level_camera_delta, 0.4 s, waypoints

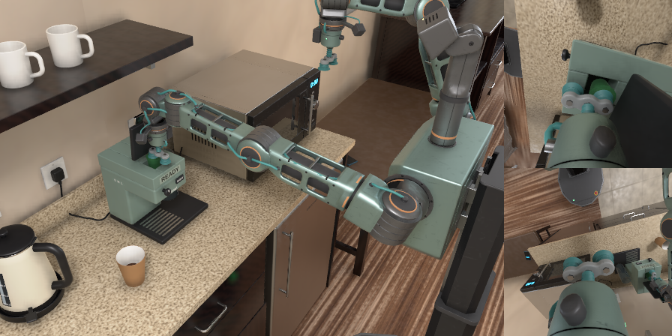R 210 518 1247, 0 100 0, -56 0 -83, 40. L -269 799 1206, -4 100 2, -83 -4 56, 0. Camera 1073, 0 57 82, 100 -1 0

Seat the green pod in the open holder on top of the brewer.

R500502502500500500500 L503521499499500497540
